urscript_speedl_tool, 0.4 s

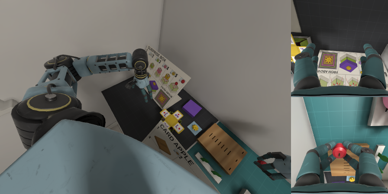R 555 561 -22, 1 100 0, -84 1 -55, 13, tips 19 -15 130, 19 15 130, -19 15 130, -19 -15 130. L -23 474 343, 0 100 0, -63 0 78, 112, tips 19 66 131, 19 -66 131, -19 -66 131, -19 66 131. Base. Camera 665, 0 84 54, 100 0 0

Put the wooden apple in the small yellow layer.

speedl(in_tool([-0.200, 0.100, -0.046, 0.01, 0.00, -0.03]), a=5) # right
rq_move(254) # right
set_thumb([0.000, 0.000, 0.000]) # right
set_index([0.000, 0.000, 0.000]) # right
set_middle([0.000, 0.000, 0.000]) # right
set_ring([0.000, 0.000, 0.000]) # right
speedl(in_tool([0.000, 0.000, 0.000, 0.00, 0.00, 0.00]), a=5) # left
rq_move(0) # left
set_thumb([0.000, 0.000, 0.000]) # left
set_index([0.000, 0.000, 0.000]) # left
set_middle([0.000, 0.000, 0.000]) # left
set_ring([0.000, 0.000, 0.000]) # left
set_base([0.000, 0.000, 0.000])
